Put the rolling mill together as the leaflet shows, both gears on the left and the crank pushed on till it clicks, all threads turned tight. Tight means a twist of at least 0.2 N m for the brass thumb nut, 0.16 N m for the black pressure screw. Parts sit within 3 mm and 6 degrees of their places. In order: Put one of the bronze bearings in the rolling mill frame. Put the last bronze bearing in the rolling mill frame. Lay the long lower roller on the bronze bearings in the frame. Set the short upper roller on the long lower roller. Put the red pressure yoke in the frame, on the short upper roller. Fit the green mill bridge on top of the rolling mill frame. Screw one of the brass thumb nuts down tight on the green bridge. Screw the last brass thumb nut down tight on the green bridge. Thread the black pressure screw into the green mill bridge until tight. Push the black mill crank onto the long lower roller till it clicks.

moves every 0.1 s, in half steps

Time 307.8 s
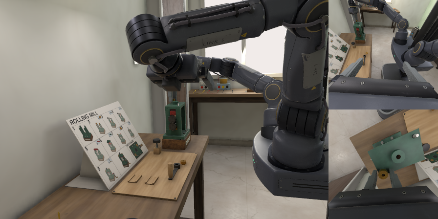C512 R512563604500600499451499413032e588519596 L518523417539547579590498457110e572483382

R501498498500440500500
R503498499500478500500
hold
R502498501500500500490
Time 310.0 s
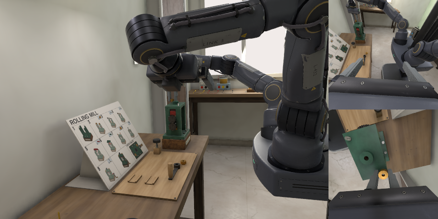C512 R511563604500600500415500552024e589516595 L518523417539547579590498458110e572483382

R503498499501610498500
R503498499501608498500
R504498498500610500500
R504498498502612501500
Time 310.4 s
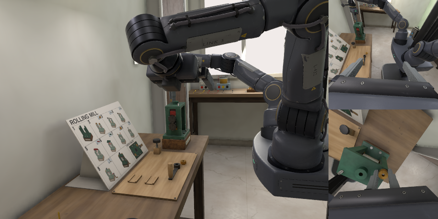C512 R511563604500600500480500598024e589513594 L518523417539547579590498457110e572483382

R504498498501612498500
R504498498501612498500
R504498498500612500500e497496498
R504498498500610500500
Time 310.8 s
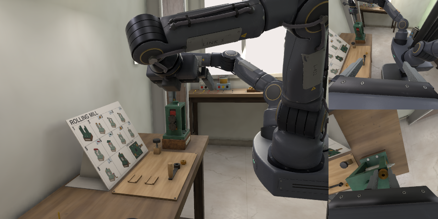C512 R511563604500600500558500581024e589511593 L518523417539547579590498457110e572483382

R504498498501612498500
R504498498501612498500
R504498498500610500500
R504498498500610500500
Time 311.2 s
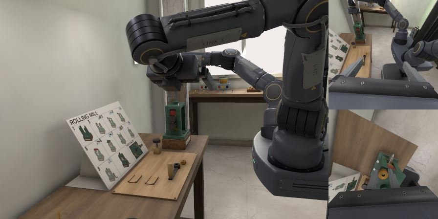C512 R512563604501600500599499512024e589508591 L518523417539547579590498457110e572483382

R504498498501610498500
R502498497501610498500
R502498497500612500500
R502498497500610500500
